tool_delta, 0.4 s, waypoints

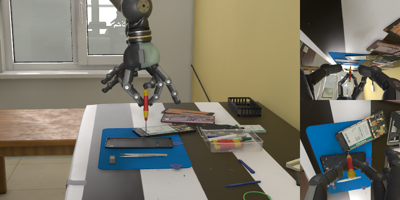R -10 250 1096, 9 99 -3, 100 -9 3, 5, tips 0 -12 144, 23 78 145, 0 11 146, -23 78 145. L -35 266 1324, 4 70 -71, 100 0 6, 29, tips 0 25 129, 23 -102 129, 0 -22 131, -23 -103 129. Base. Camera 1051, 0 22 97, 100 0 0

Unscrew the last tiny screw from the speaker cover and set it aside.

R500501497503491602495t500520490i500500499m500472485r500500500 L500500500500500500501t500501500i500500500m500500500r500501501
